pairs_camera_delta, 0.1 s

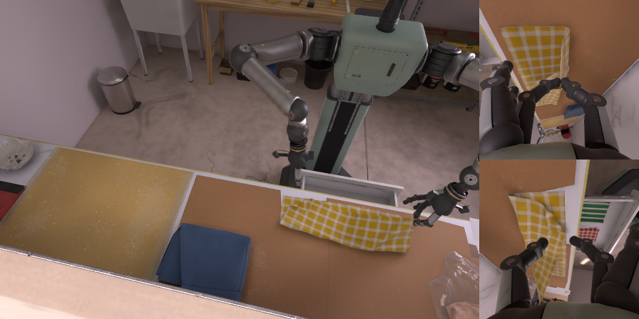R 236 73 1193, 14 76 63, 17 -65 74, 34, tips 0 -27 145, 23 103 129, 0 25 146, -23 102 130. L 624 213 1051, -37 67 64, -21 61 -77, 0, tips 0 10 145, 23 -78 145, 0 -3 145, -23 -78 145. Base. Camera 1979, 1 -61 -79

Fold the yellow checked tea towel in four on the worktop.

R: position x=+3 y=-1 z=+2 rotation rx=+0.6 ry=+5.6 rz=+4.5 grip=-1 thumb thumb_x=+0 thumb_y=+0 thumb_z=+0 index index_x=+0 index_y=+0 index_z=+0 middle middle_x=+0 middle_y=+1 middle_z=+0 ring ring_x=+0 ring_y=+0 ring_z=+0 | L: position x=-4 y=-3 z=-11 rotation rx=-0.3 ry=-0.5 rz=+0.4 thumb thumb_x=+0 thumb_y=-11 thumb_z=-5 index index_x=+0 index_y=+0 index_z=+0 middle middle_x=+0 middle_y=+12 middle_z=-6 ring ring_x=+0 ring_y=+0 ring_z=+0 | base forward=+0 left=+0 turn_left=+0.0
